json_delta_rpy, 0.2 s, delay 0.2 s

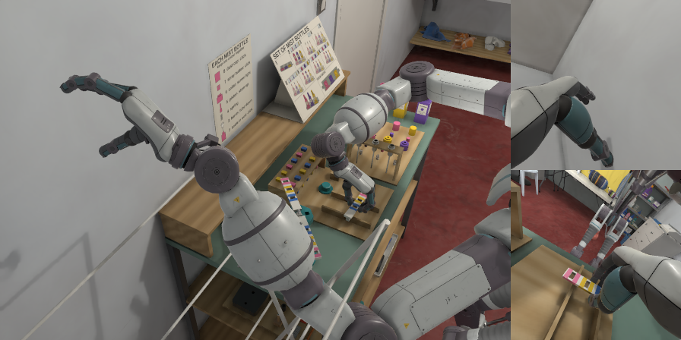R 539 6 65, 0 0 -100, -100 2 0, 21, tips 21 37 153, 33 79 154, 9 78 154. L 866 667 702, 91 37 -18, -20 0 -98, 119, tips 21 14 152, 30 -130 154, 6 -130 154. Camera 232 1080 1158, 42 -63 -65, -85 -53 -4

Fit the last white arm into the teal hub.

{"right": {"position": {"x": 0.9, "y": 26.9, "z": 30.8}, "rotation": {"roll": 0.1, "pitch": -0.2, "yaw": -8.3}, "grip": 0.05}, "left": {"position": {"x": 0.2, "y": -0.2, "z": 0.0}}}
